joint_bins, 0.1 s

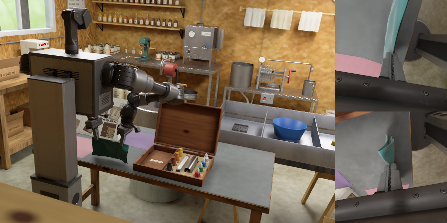R joints 68 31 -110 134 -66 -38 97, 283 -155 134, 1 21 -98, -100 3 0, 2. L joints 73 5 -113 120 -65 -30 108, 289 13 134, -3 -21 -98, -100 3 2, 2. Torso joints 904. Base. Camera -1246 -895 924, 90 28 -32, 31 -95 6

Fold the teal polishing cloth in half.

130 127 127 133 126 127 134 1 129 126 127 133 126 125 135 3 128 128 128 128
